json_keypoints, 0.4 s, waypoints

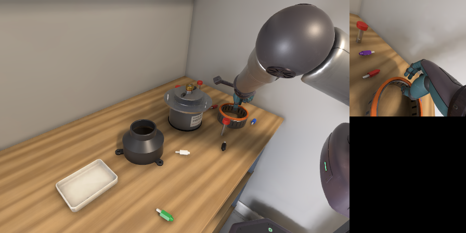R 456 -229 49, 3 -24 -97, 12 -96 24, 27, tips 15 26 124, 23 69 125, 6 68 125, -10 40 66, -22 39 59. Base. Camera 307 546 483, 42 -70 -58, -82 -56 8
{"arm": {"points": [451.8, -200.7, 165.3, 452.9, -206.7, 43.1, 458.4, -252.3, 54.6], "thumb": [15.1, 26.2, 123.8], "index": [23.4, 69.4, 125.0], "middle": [6.1, 67.7, 124.9], "ring": [-10.1, 40.3, 65.8], "little": [-21.6, 39.3, 59.3]}, "base": [0.0, 0.0, 0.000]}

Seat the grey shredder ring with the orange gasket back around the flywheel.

{"arm": {"points": [451.1, -200.3, 161.5, 452.4, -208.0, 39.8, 457.6, -249.9, 50.3], "thumb": [14.7, 25.8, 124.0], "index": [23.8, 67.4, 125.0], "middle": [6.1, 67.9, 125.4], "ring": [-10.2, 40.4, 65.3], "little": [-21.1, 39.3, 59.7]}}
